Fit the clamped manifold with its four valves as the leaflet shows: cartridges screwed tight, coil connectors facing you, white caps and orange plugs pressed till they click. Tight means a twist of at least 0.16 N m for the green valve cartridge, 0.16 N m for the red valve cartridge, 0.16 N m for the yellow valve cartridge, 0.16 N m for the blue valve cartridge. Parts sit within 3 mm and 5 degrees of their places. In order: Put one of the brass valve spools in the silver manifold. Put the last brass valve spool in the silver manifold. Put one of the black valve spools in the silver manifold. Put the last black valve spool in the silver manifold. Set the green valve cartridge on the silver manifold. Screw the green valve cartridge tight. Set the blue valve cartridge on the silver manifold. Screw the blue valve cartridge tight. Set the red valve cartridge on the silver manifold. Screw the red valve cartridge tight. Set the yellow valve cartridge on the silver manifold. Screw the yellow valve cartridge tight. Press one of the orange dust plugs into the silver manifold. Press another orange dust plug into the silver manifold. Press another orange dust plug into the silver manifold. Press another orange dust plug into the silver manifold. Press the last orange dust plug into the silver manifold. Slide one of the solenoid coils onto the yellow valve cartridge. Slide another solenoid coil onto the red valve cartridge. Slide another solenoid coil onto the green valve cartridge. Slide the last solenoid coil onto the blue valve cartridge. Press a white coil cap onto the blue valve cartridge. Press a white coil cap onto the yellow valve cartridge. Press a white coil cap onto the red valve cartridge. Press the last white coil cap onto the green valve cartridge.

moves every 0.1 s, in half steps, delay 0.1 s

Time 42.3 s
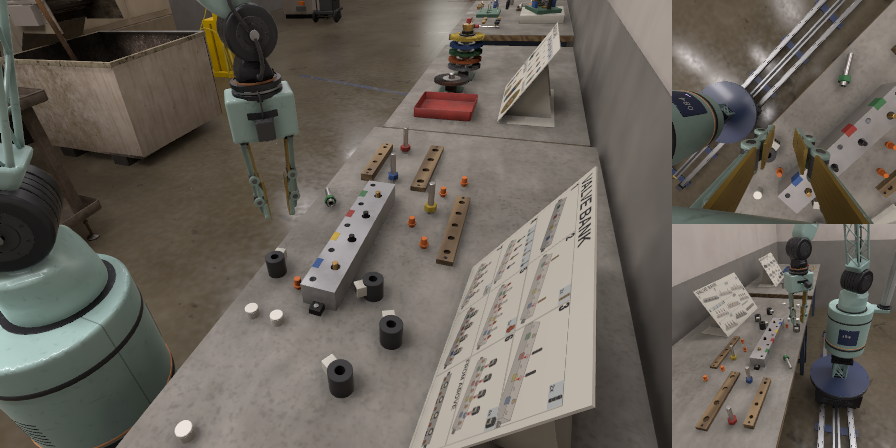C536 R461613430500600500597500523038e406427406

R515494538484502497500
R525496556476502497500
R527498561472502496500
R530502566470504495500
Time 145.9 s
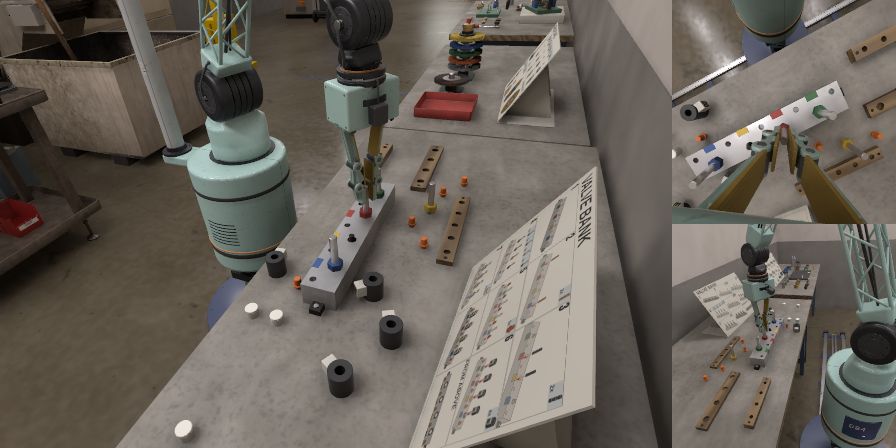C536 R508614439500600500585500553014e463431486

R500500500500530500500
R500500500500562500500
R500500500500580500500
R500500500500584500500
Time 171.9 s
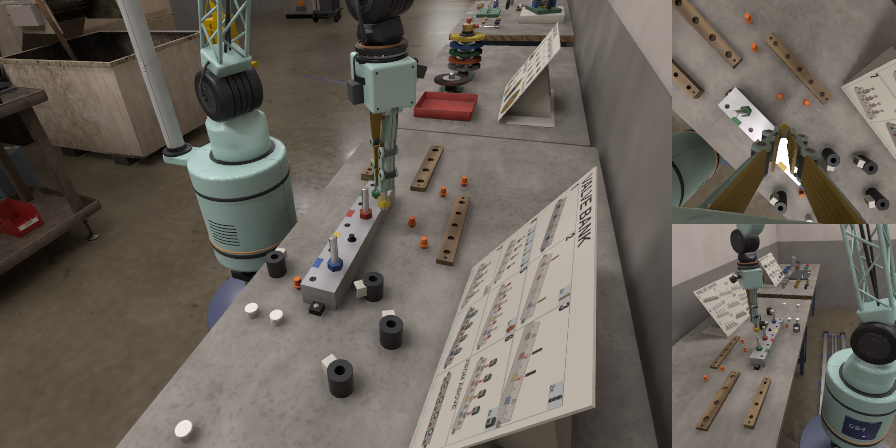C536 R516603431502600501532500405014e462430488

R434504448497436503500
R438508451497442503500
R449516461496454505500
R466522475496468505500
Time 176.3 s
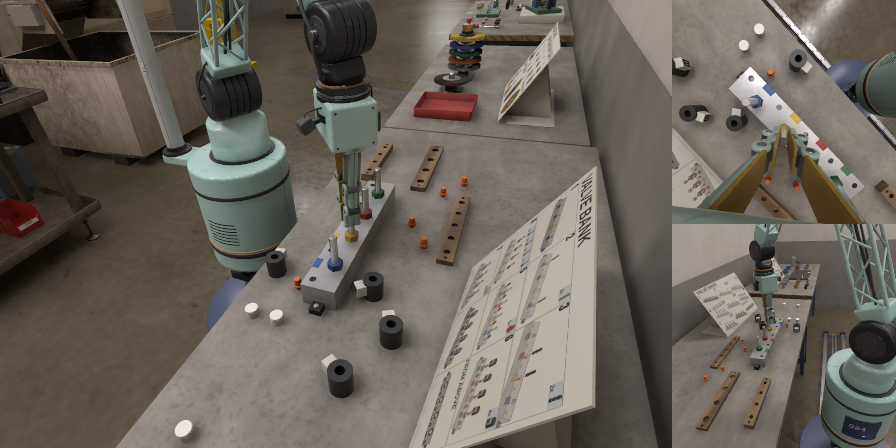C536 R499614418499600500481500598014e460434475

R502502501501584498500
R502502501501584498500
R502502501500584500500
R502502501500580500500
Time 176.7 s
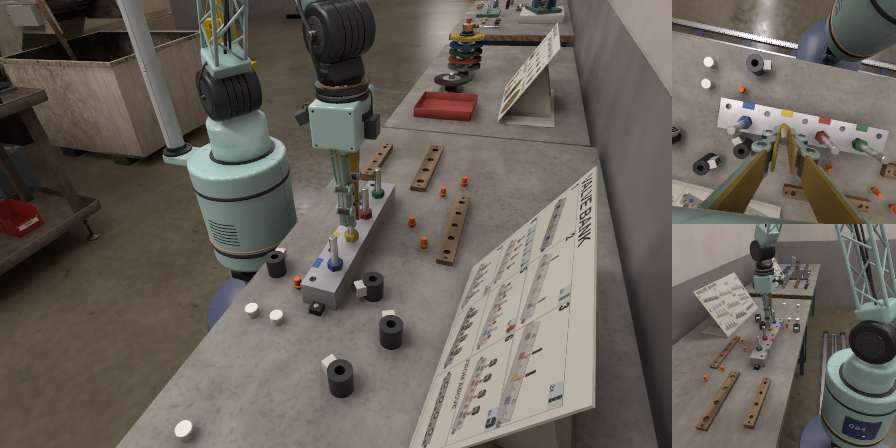C536 R499614418500600500548500588014e459434475

R503502499500556500500
hold
hold
hold
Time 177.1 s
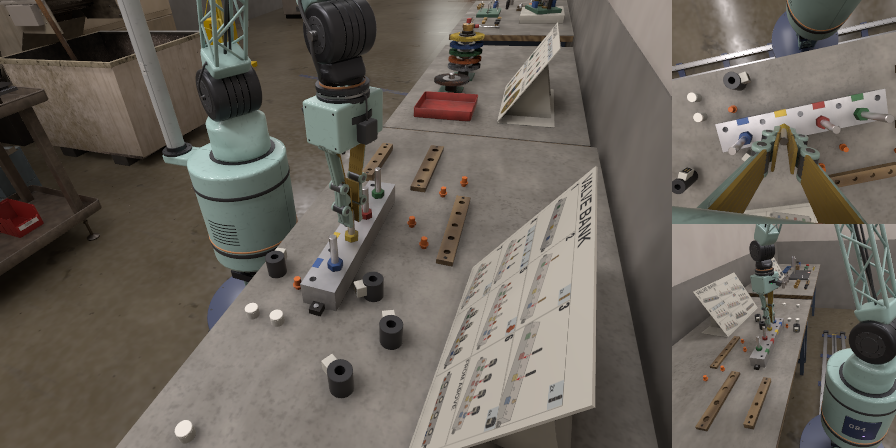C536 R499614418500600500568500573014e459434475

R500500500500500500500
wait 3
R500500500500500500510
R500500500500500500509
hold
hold
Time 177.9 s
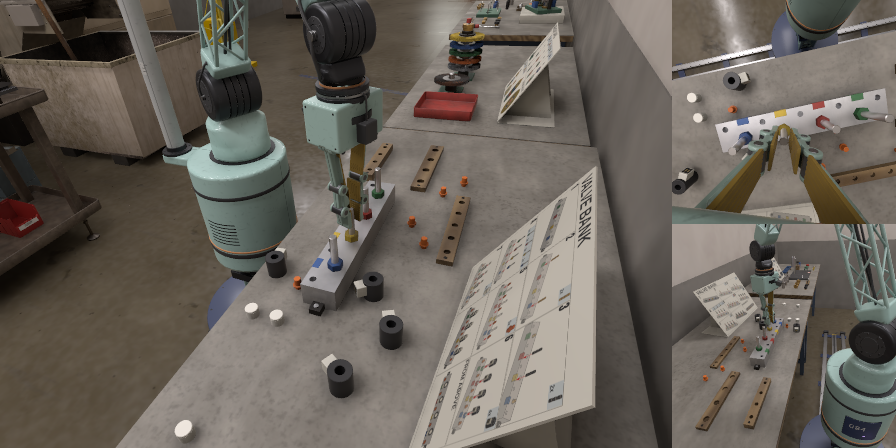C536 R499614418500600500569500573024e459434475

R500500500500492500500
R500500500500464500500
R503502499498436499500
R503502499500420500500
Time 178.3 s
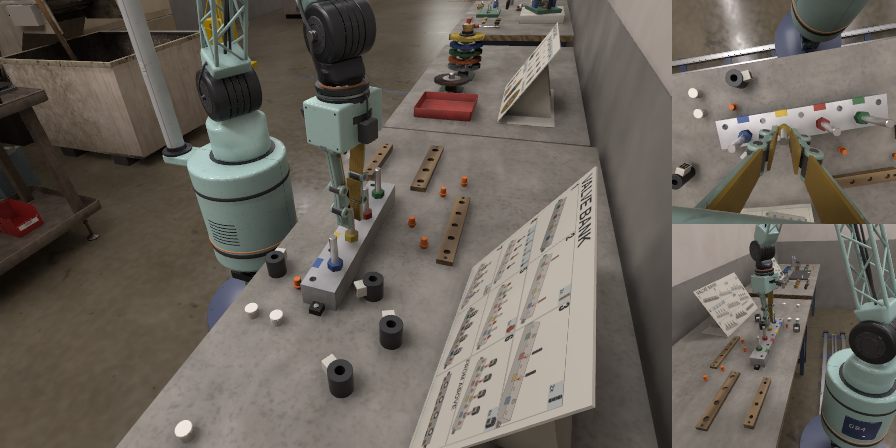C536 R499614418500600500560500580023e459434475

R500500500500418500500
R500500500500418500500
R500500500500416500500
R500502500500416500500
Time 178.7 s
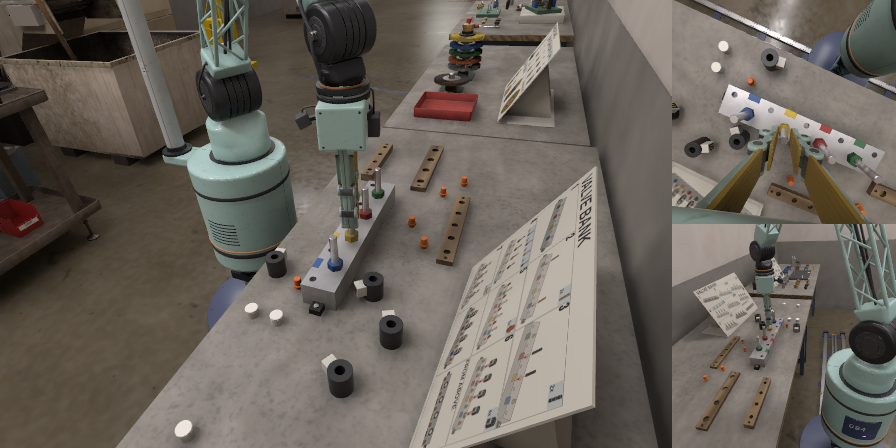C536 R499614418500600500506500600023e460434475

R500500500500418500500
R500500500500418500500
R500500500500416500500
R500500500500418500500
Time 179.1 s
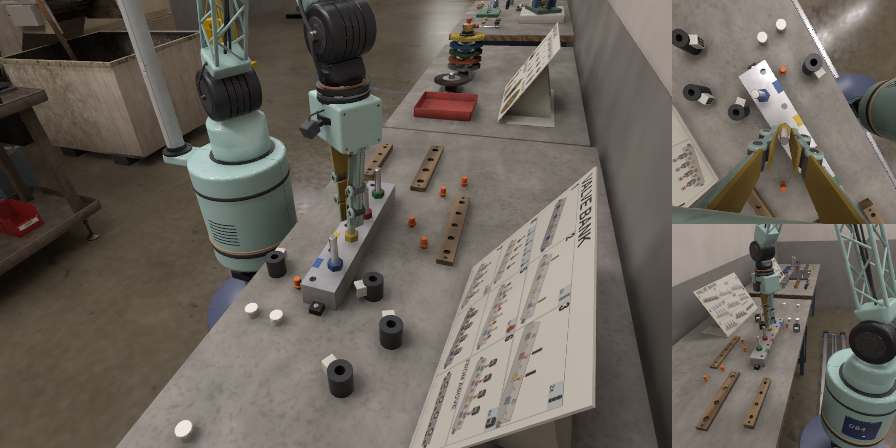C536 R499614418500600500447500585023e460434475

R500500500500418500500
R500500500500418500500
R500500500500418500500
R500500500500418500500
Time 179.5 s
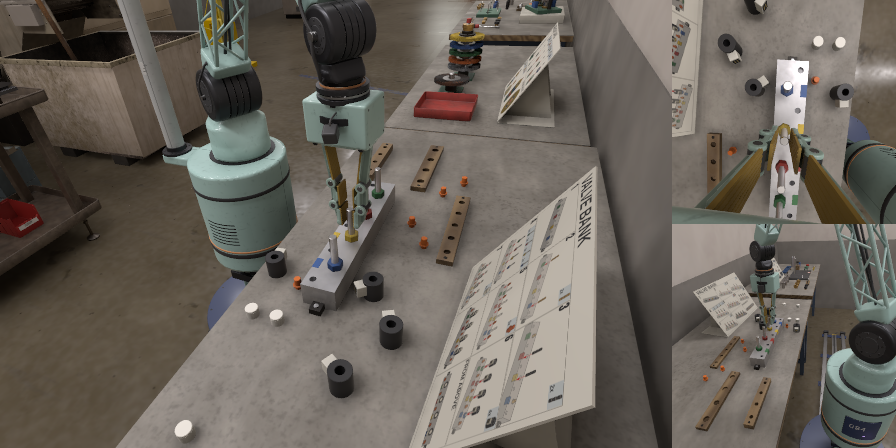C536 R499614418500600500408500539023e460434475

R500500500500418500500
R500500500500416500500
R500500500500418500500
R500500500499418502500
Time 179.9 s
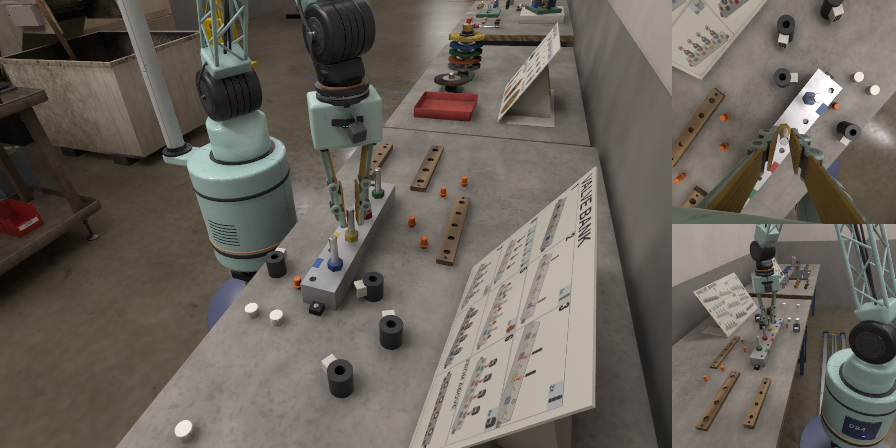C536 R499614418500600500402500480023e459434475

R500500500499418502500
R502500501500416500500
R500500500500416500500
R500500500500418500500
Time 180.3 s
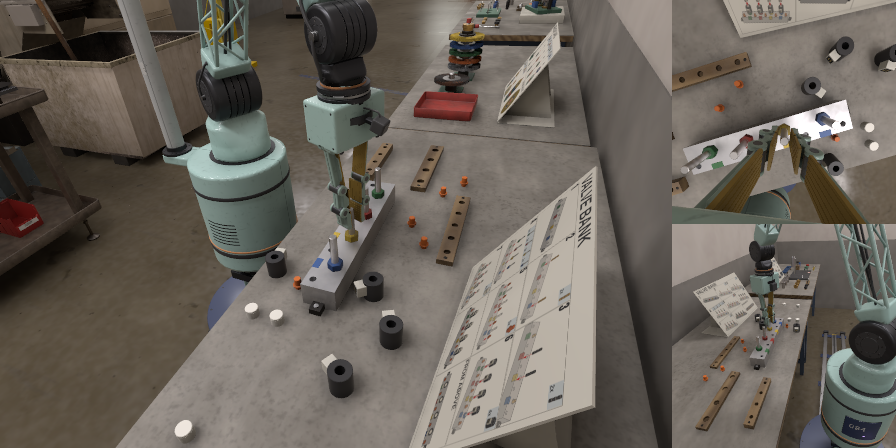C536 R499614418500600500431500427023e460434475

R500500500500418500500
R500500500500418500500
R500500500500418500500
R500500500500418500500
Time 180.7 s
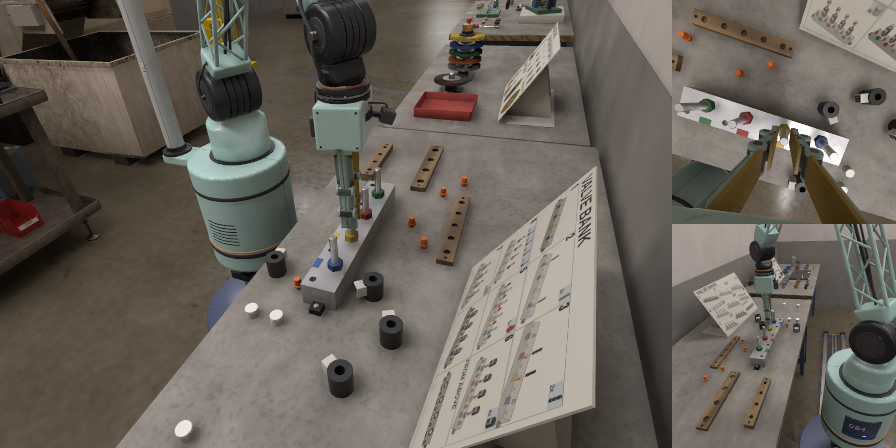C536 R499614418500600500485500401023e460434475

R500500500500418500500
R500500500500418500500
R500500500500416500500
R500500500500416500500
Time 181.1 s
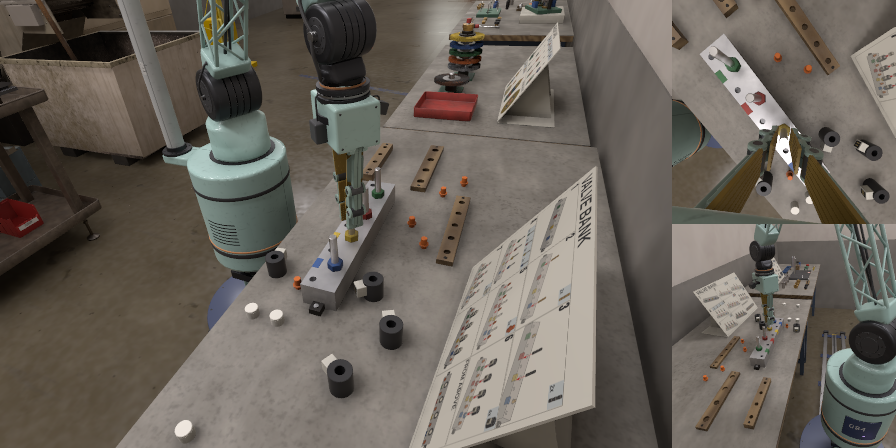C536 R499614418500600500544500410023e460434475

R500500500500418500500
R500500500500418500500
R500500500500418500500
R500500500500418500500
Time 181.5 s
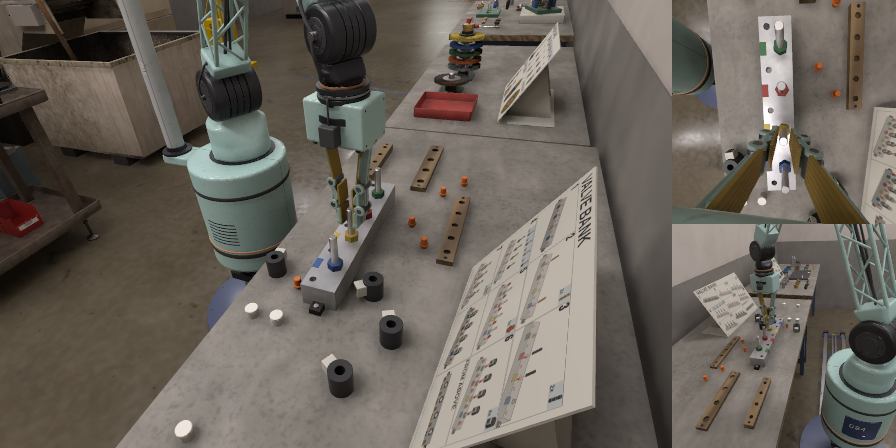C536 R499614418500600500591500459023e460434475

R500500500500418500500
R500500500500416500500
R500500500500418500500
R500500500500438500500
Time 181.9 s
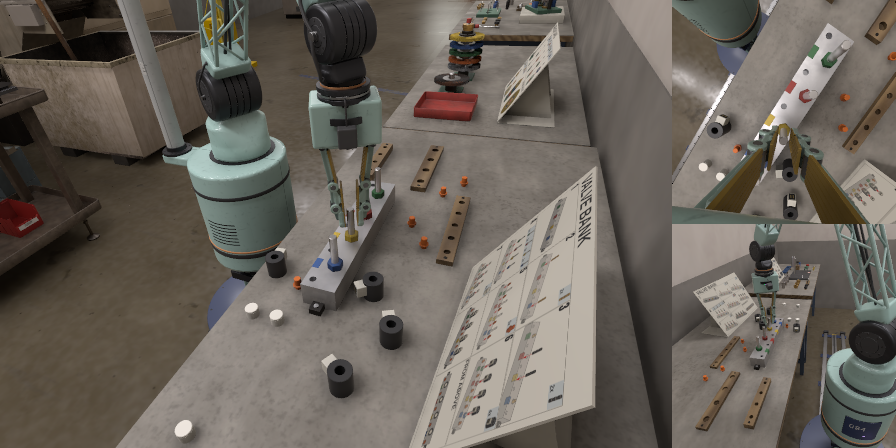C536 R499614418500600500598500518023e460434475

R500500500500472500500
R500500500500494500500
hold
R500500500500500500477
hold
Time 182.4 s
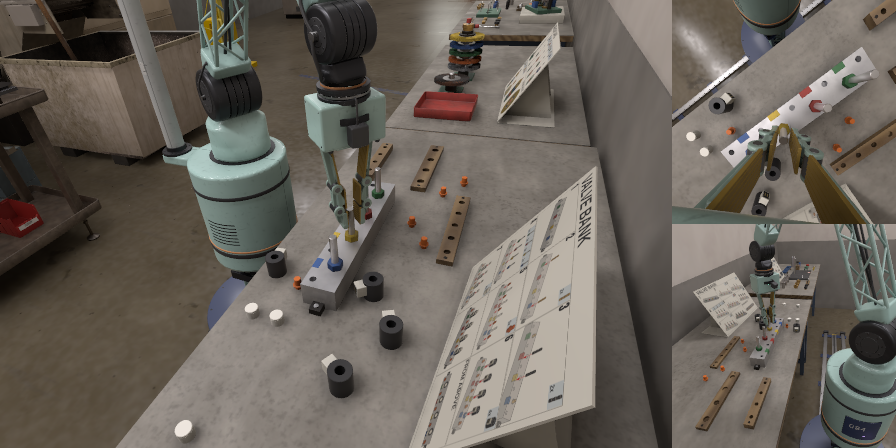C536 R499614418500600500593500538023e460434475

hold
hold
hold
R500500500500522500500
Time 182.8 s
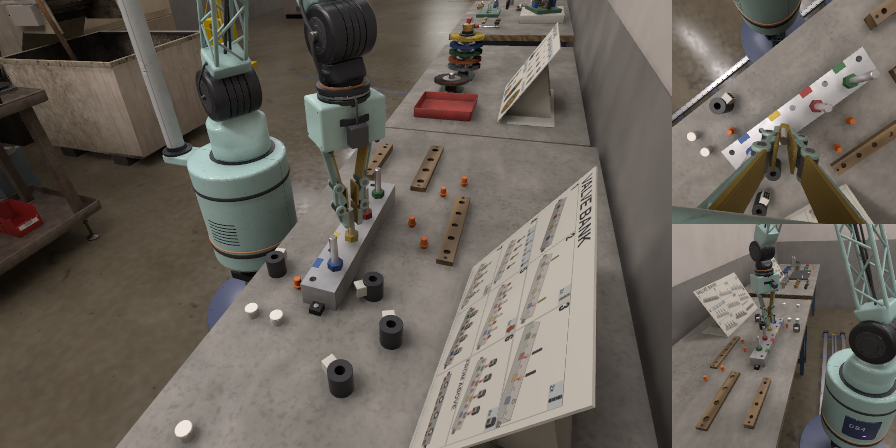C536 R499614418500600500593500538014e460434475

R500500500500554500500
R500500500500576500500
R502500501500584500500
R502500501500584500500
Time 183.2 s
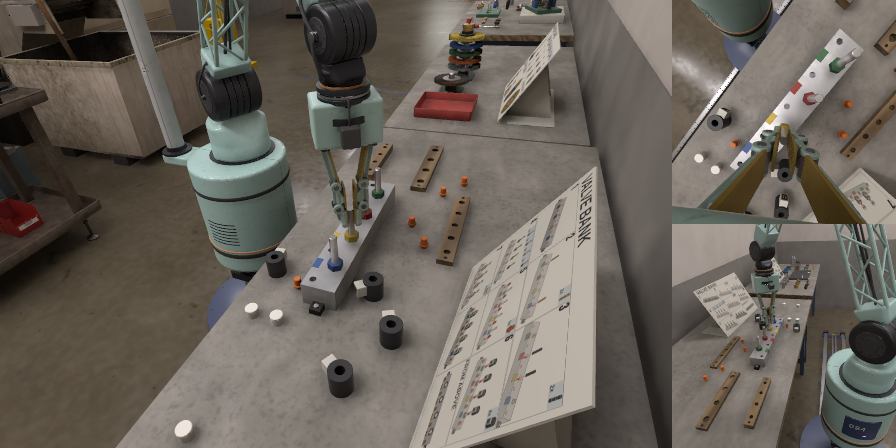C536 R499614418500600500600500498014e460434475

R502500501500582500500
R500500500500582500500
R500500500500582500500
R500500500500582500500
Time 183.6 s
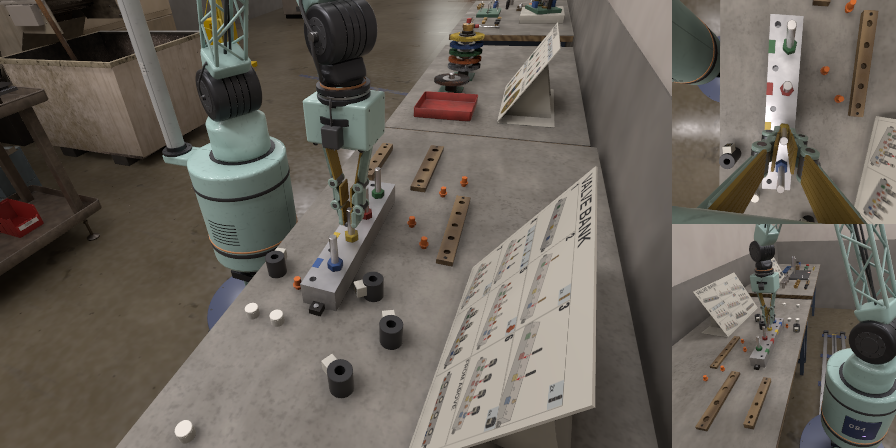C536 R499614418500600500585500447014e460434475

R502500501500582500500
R502500501500582500500
R500500500500582500500
R500500500501584498500
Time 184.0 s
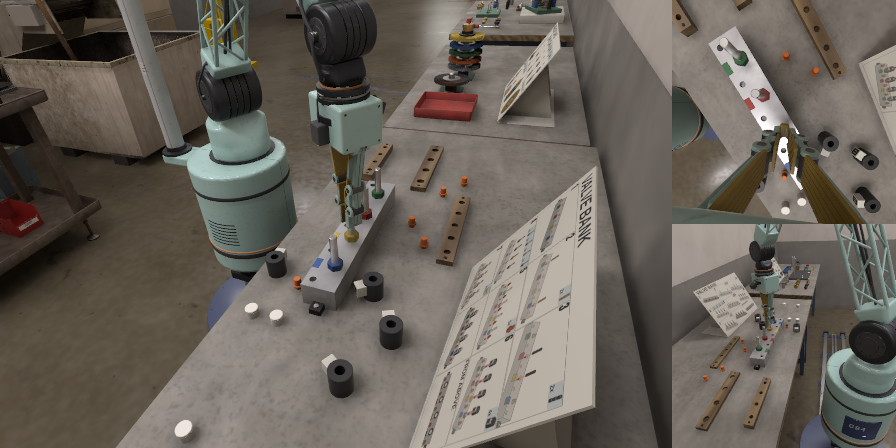C536 R499614418499600500540500408014e460434475

R500500500498582499500
R500500500500582500500
R502500501500584500500
R500500500500584500500
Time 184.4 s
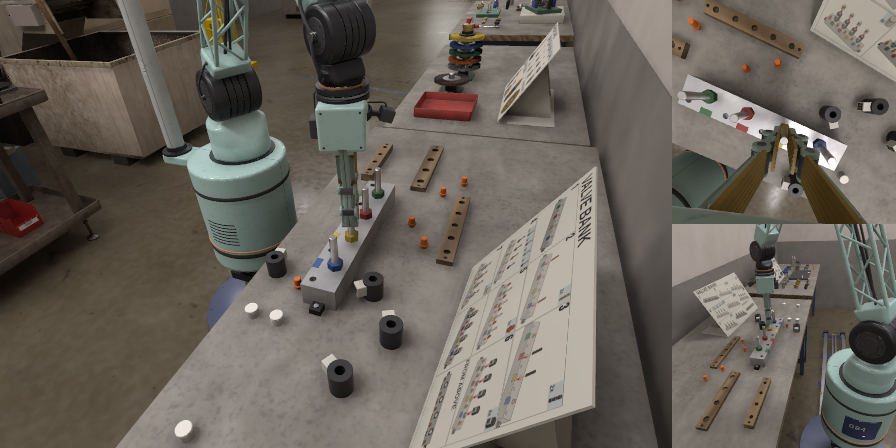C536 R499614418500600500481500402014e460434475

R500500500500582500500
R500500500500582500500
R500500500500582500500
R500500500500582500500
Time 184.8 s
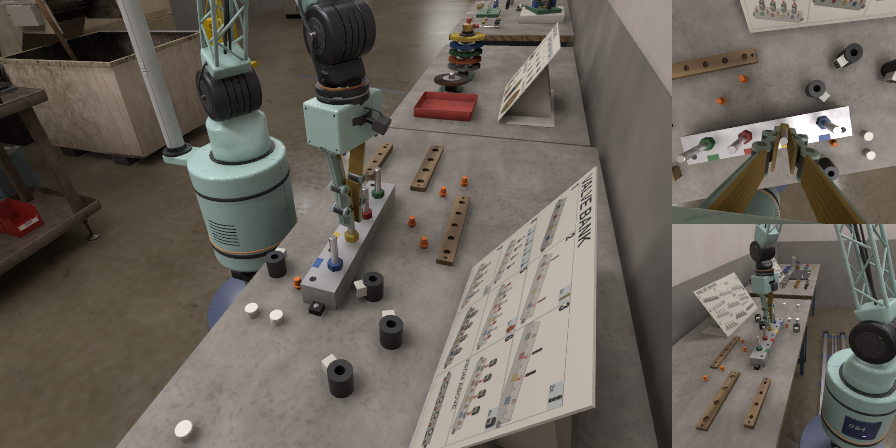C536 R499614418500600500428500431014e460434475

R500500500500582500500
R500500500500582500500
R500500500500584500500
R500500500500584500500
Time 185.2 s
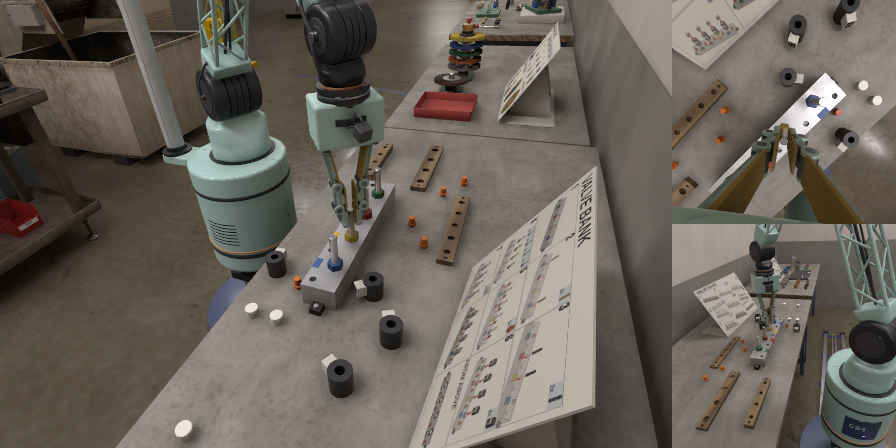C536 R499614418500600500401500484014e460434475

R500500500500582500500
R500500500500582500500
R500500500500582500500
R500500500500582500500
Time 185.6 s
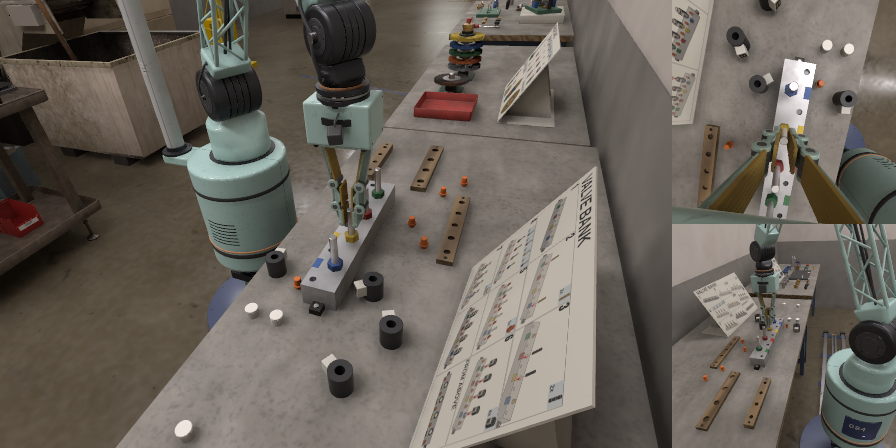C536 R499614418500600500410500543014e460434475

R500500500500582500500
R500500500500582500500
R500500500500584500500
R500500500500584500500
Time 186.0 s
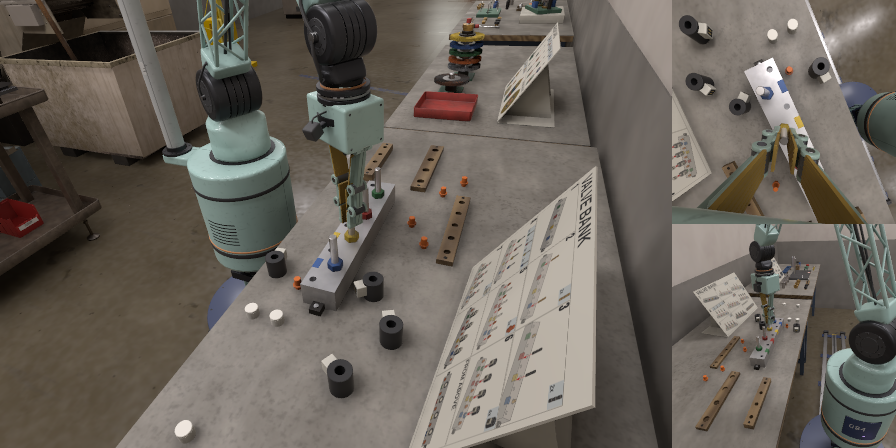C536 R499614418500600500451500587014e460434475

R500500500500582500500
R500500500500582500500
R500500500500582500500
R500500500498582499500
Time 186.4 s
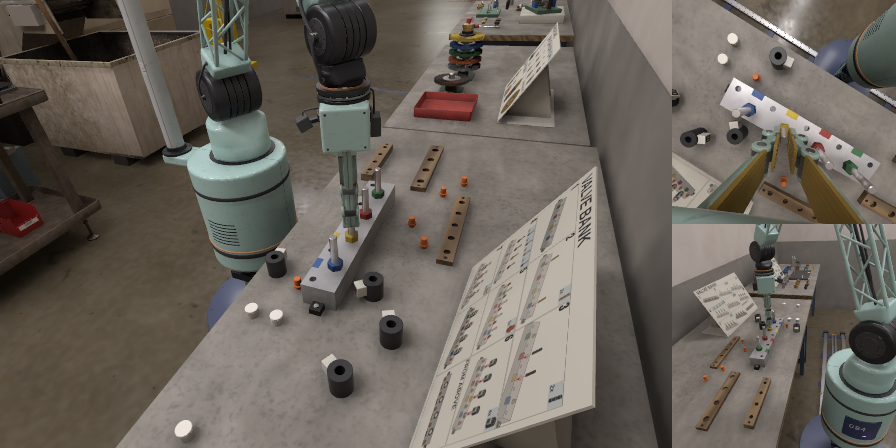C536 R499614418500600500509500600014e460434474

R500500500500582500500
R502500501500572500500
R502500501500544500500
hold
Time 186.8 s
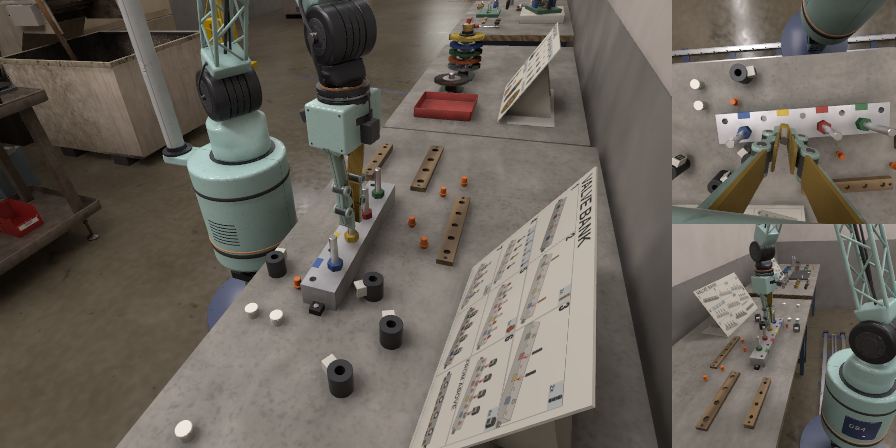C536 R499615418500600500562500578014e460434474

hold
R500500500500498500510
R500500500500498500509
hold
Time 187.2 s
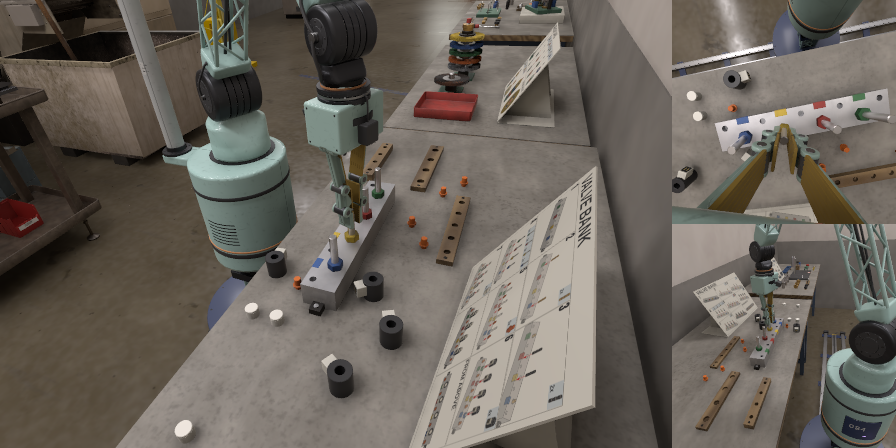C536 R499615418500600500568500574014e460434475

hold
hold
R500500500500476500500
R500500500500442500500
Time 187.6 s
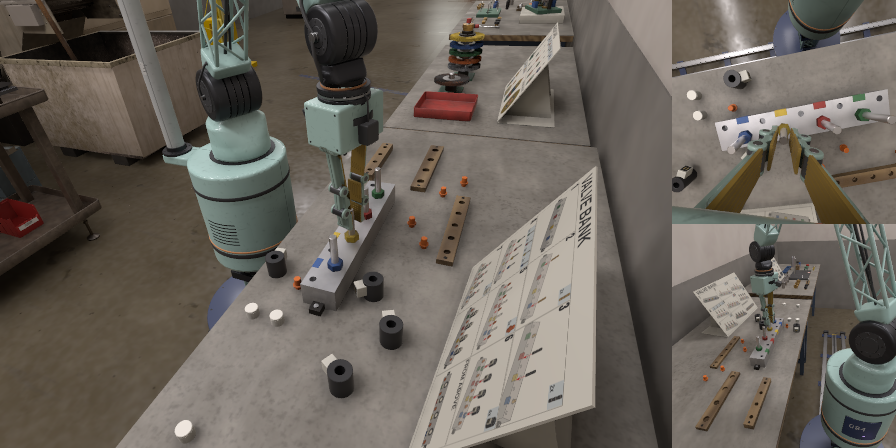C536 R499615418500600500567500574023e460434475

R500500500500422500500
R500500500500418500500
R500500500500416500500
R500500500500416500500
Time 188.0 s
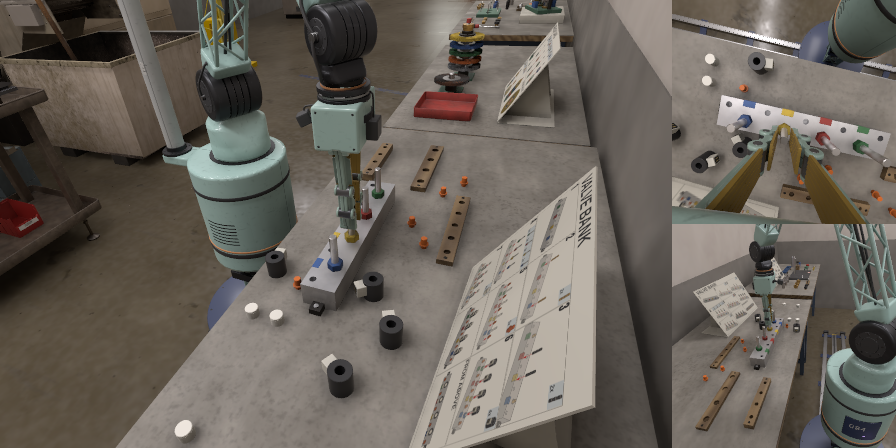C536 R499615418500600500524500597023e460434475

R500500500500418500500
R500500500500418500500
R500500500500416500500
R500500500500418500500
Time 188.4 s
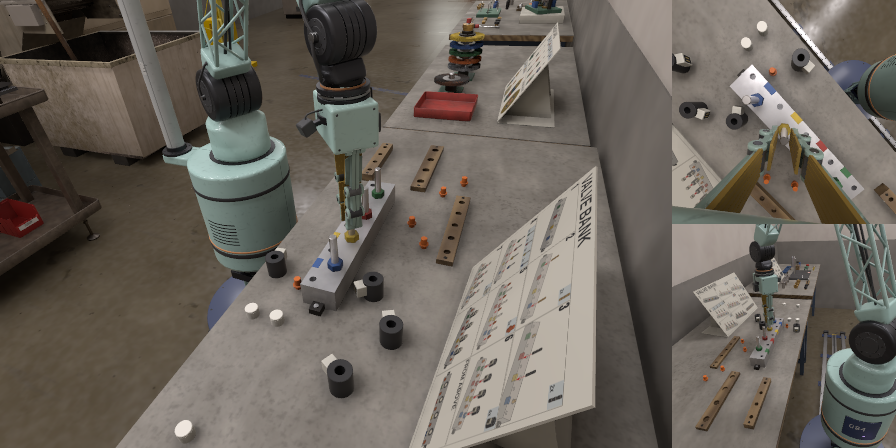C536 R499615418500600500464500593023e460434475

R500500500502418501500
R500500500502418501500
R500500500500416500500
R500500500500418500500
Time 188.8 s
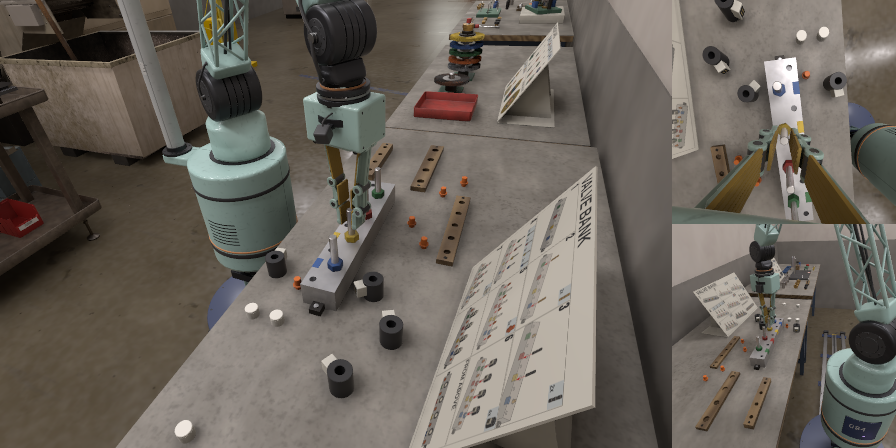C536 R499615418500600500417500556023e460434474

R500500500500418500500
R500500500500418500500
R499500502500416500500
R500500500500418500500
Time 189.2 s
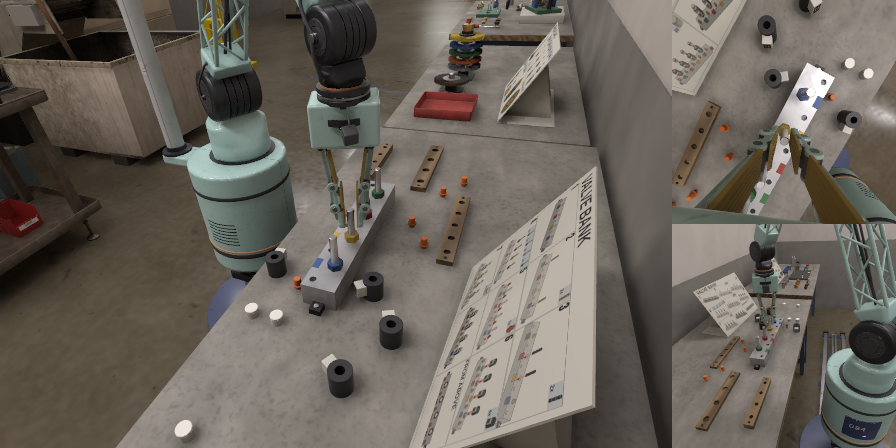C536 R499615418500600500400500498023e460434475

R500500500500418500500
R500500500500418500500
R500500500500418500500
R500500500500418500500
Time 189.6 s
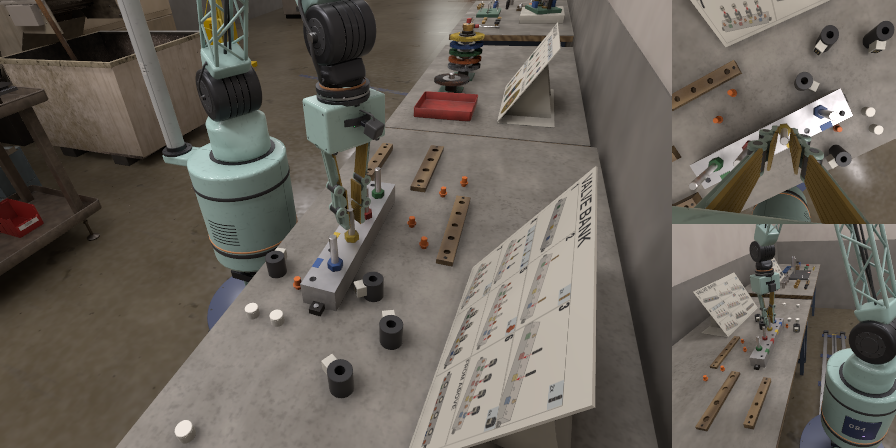C536 R499614418500600500419500441023e460434475

R500500500500418500500
R500500500500418500500
R500500500500416500500
R500500500500418500500
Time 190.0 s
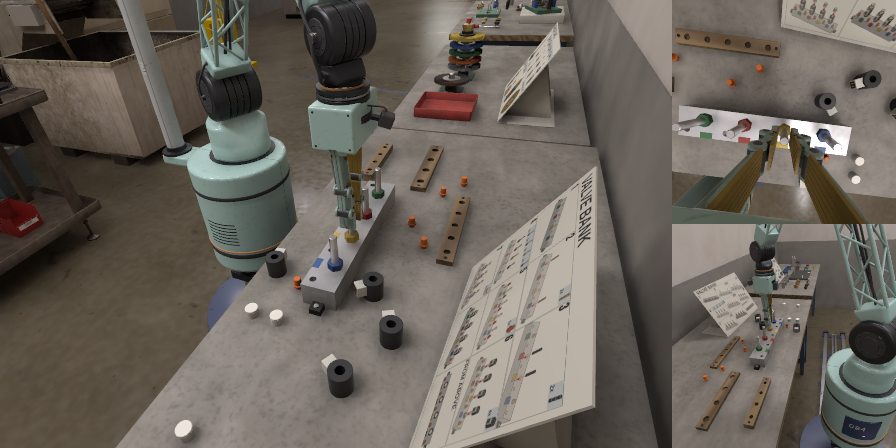C536 R499615418500600500467500406023e460434475

R500500500500418500500
R500500500500418500500
R500500500500416500500
R500500500500418500500
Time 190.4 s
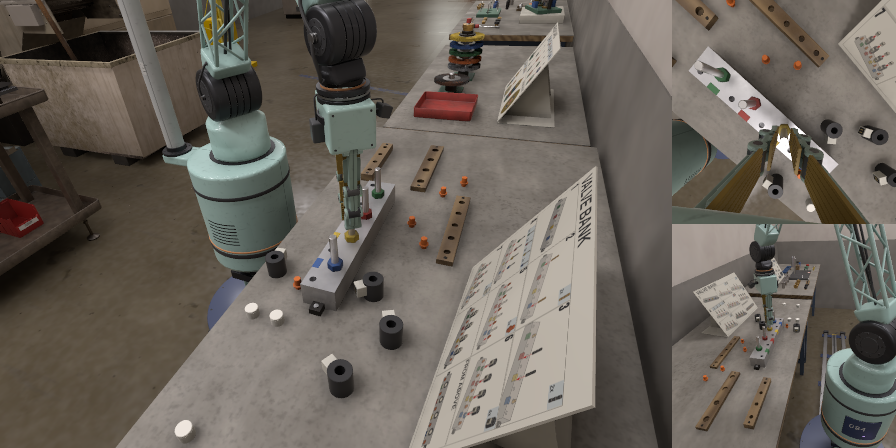C536 R499614418500600500534500406023e460434474

R500500500500418500500
R500500500500418500500
R500500500500418500500
R500500500500416500500
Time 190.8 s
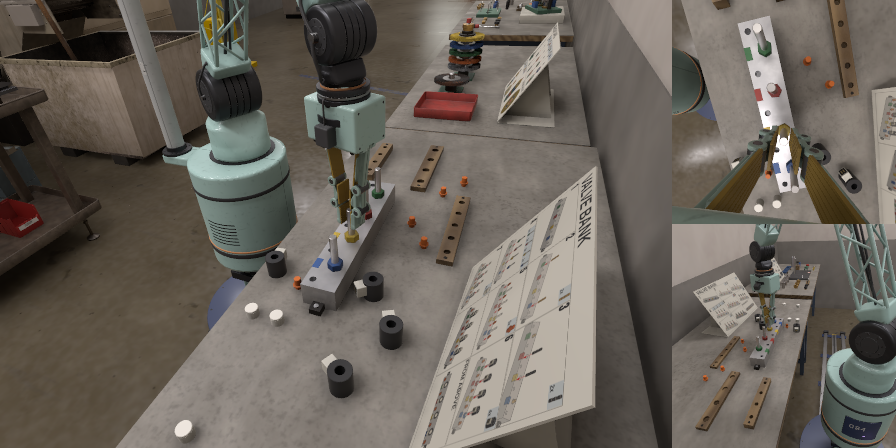C536 R499615418500600500577500436023e460434474

R500500500500418500500
R500500500500418500500
R500500500500418500500
R500500500500418500500
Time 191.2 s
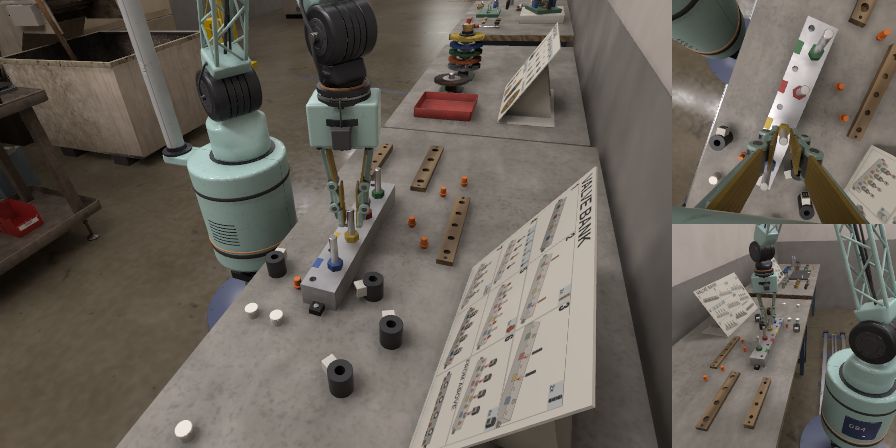C536 R499615418500600500600500492023e460434475

R500500500500430500500
R500500500500460500500
hold
hold
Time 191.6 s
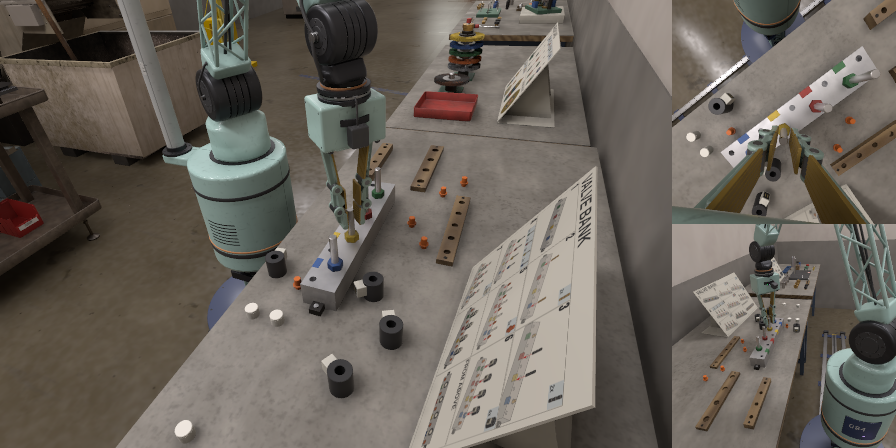C536 R499615418500600500592500539023e460434475

R498500499500502500477
hold
R500500500
hold
